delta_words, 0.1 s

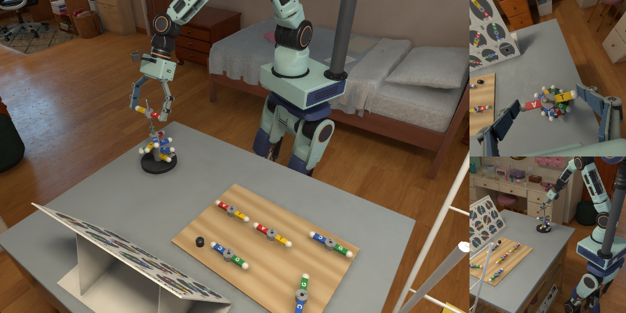R -298 583 963, -29 87 -40, -81 -1 58, 127. Base. Camera 1641, -1 63 78, 100 2 0

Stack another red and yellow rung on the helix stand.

R right 1 down 27 tipaway 0 close 15 B500500500
